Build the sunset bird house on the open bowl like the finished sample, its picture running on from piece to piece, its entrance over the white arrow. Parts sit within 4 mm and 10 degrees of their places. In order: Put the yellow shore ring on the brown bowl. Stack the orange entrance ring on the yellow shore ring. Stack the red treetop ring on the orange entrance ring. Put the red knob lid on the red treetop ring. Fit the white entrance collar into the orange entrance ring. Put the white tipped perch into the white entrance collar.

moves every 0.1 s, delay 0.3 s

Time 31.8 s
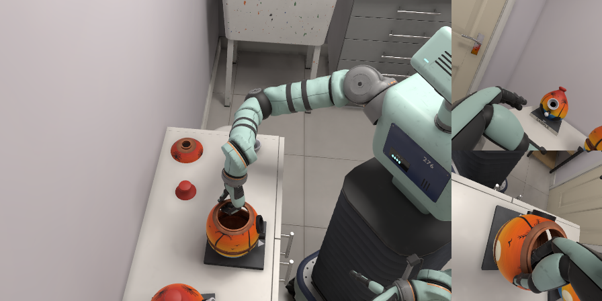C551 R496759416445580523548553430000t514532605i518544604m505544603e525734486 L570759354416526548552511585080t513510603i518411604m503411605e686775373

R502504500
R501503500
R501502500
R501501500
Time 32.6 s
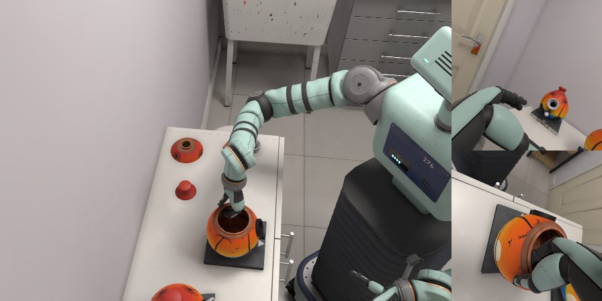C551 R496763416445581522548552429000t514532605i518544604m505544603e526737486 L570759354416526548552511585080t513510603i518411604m503411605e686775373

hold
R501499500500499500500t502518493i500498499m499498499
Rt500502500i500499500m500499500
Rt500499500i500501500m500501500
Rt500498500
Rt500498499i500501499m500501499
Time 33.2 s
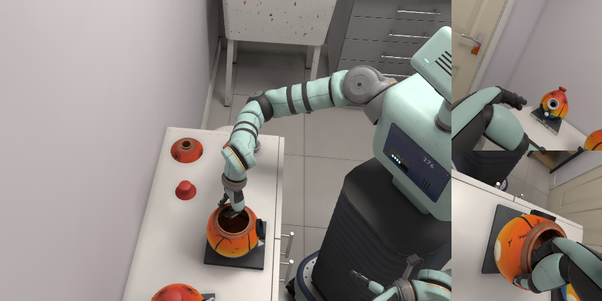C551 R496763416445580522548552430000t514532605i518544604m505544603e526737486 L570759354416526548552511585080t513510603i518411604m503411605e686775373

Ri500502500m501502500
R502497500t500491499i500510501m500510501
R504494500t499486499i500516501m500516501e500500498
R507490499t499488499i500513501m499513501e499498497
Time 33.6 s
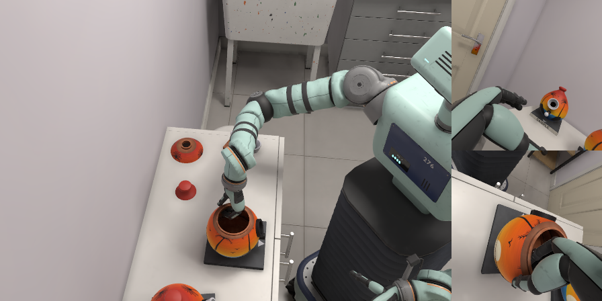C551 R496763415445581522549552430004t514529605i518545604m505546603e526737486 L570759354416526548552511585080t513510603i518411604m503411605e686775373

R509487497t499494500m499507501
R510485496m499502501
R511483496
R510485497
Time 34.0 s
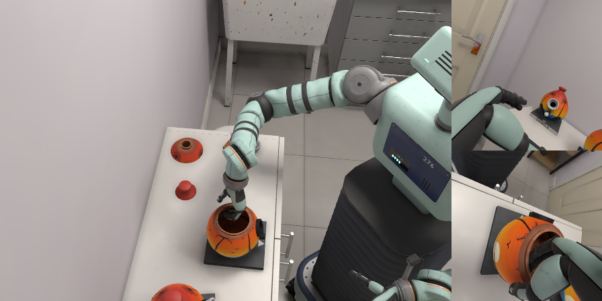C551 R498761415445581522549552430028t513518604i518559605m505559604e526737486 L570759354416526548552511585080t513510603i518411604m503411605e686775373

R506491498
hold
hold
R501490507499501500500
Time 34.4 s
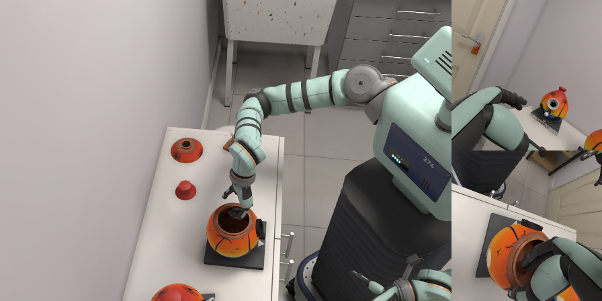C551 R502755413445581522548552430032t513517605i518561605m504561605e524732485 L570759354416526548552511585080t513510603i518411604m503411605e686775373

R500482515498502499500
R494487526495505497500
R487497535492509495500e512507535
R484503538490511494500e517513537
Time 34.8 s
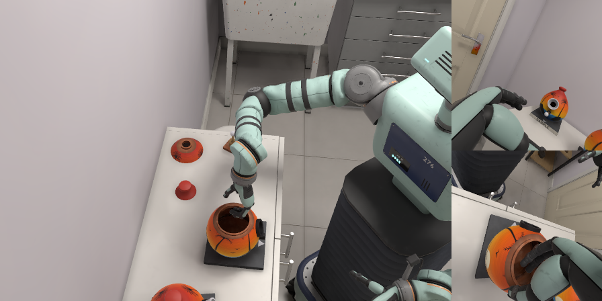C551 R502753414445581522548552429032t513517605i518561605m504561605e524731486 L570759354416526548552511585080t513510603i518411604m503411605e686775373

R484506537489512493500e519513535
R484507535489512493500e519513531
R484507534489512494500e520513527
R484507534489512494500e520512524
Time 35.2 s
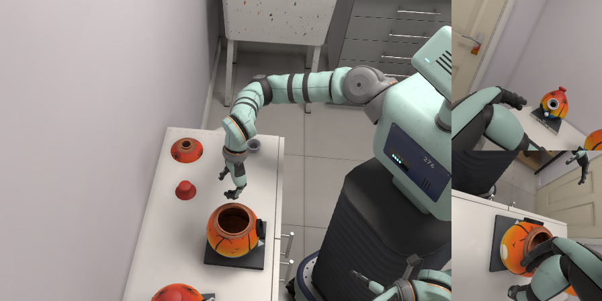C551 R498752428453586518542540419032t513517605i518561605m504561605e528732500 L571759354416526548552511585080t513510603i518411604m503411605e686775373

R484507534489512494500e520511520
R484508533489512494500e519512516
R484509533490512493500e517511513
R484510532490512493500e515511510
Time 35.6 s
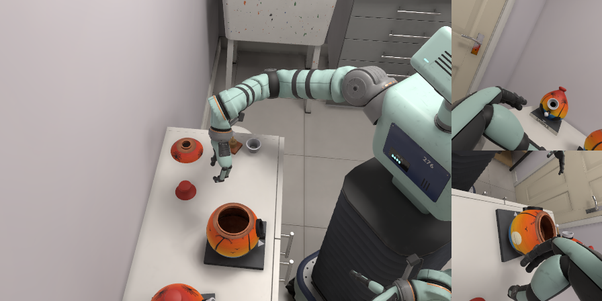C551 R491755443465593509530520407032t513517605i518561605m504561605e537737512 L570759354416526548552511585080t513510603i518411604m503411605e686775373

R483509532489512494500e514510508
R483509532489512494500e512509506
R484510532490512494500e509508503
R484511531489512494500
